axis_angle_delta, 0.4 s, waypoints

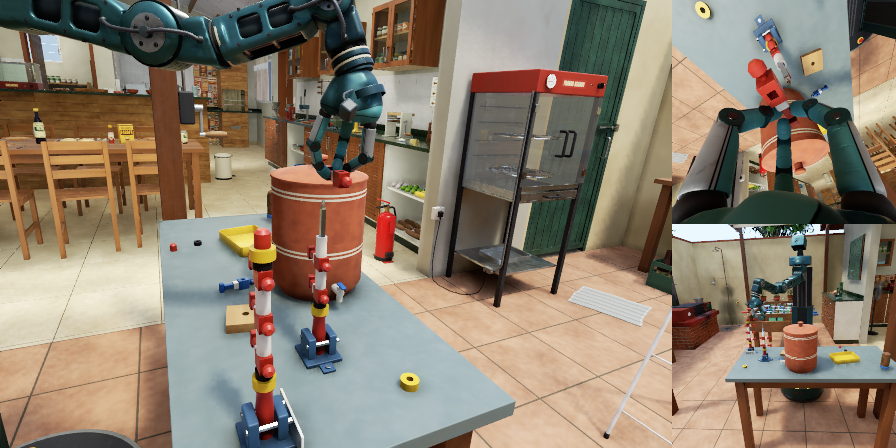R 656 -189 348, -12 24 -96, -64 73 26, 11, tips 0 -11 150, 14 8 152, -11 7 150. Base. Camera 492 -815 456, 25 92 -30, 97 -25 4

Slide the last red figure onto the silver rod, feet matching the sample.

position: -1.8 2.4 -1.2; rotation: -0.29 0.36 0.88 1.4; gripper: 0.0; thumb: 0.1 0.2 -0.1; index: -1.2 -1.0 -0.7; middle: 0.7 0.2 -0.3
